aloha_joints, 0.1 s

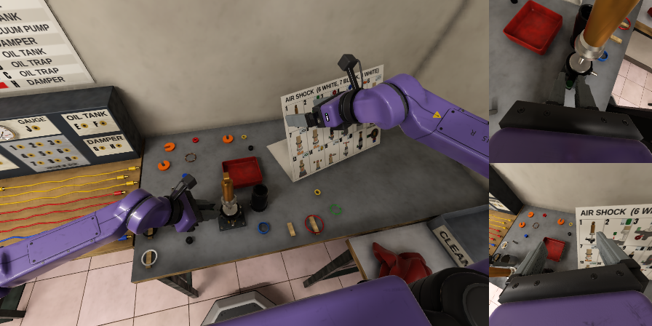R joints 86 89 105 131 65 57 7, 517 -266 289, 71 34 -62, 43 -90 0, 94. L joints 57 55 99 129 51 51 -13, 397 17 83, 20 -66 -72, -96 -29 0, 22. Torso joints 763. Base. Camera 122 -16 651, 59 -13 -80, -22 -98 0
[0.998, 0.956, 1.733, 2.250, 0.888, 0.897, -0.234, 0.23, 1.499, 1.555, 1.837, 2.279, 1.127, 0.998, 0.122, 1.00, 0.763, 0.000, 0.000, 0.000]

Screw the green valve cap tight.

[0.886, 0.898, 1.748, 2.384, 0.216, 1.146, 0.414, 0.23, 1.499, 1.555, 1.836, 2.279, 1.126, 0.998, 0.123, 1.00, 0.763, 0.000, 0.000, 0.000]
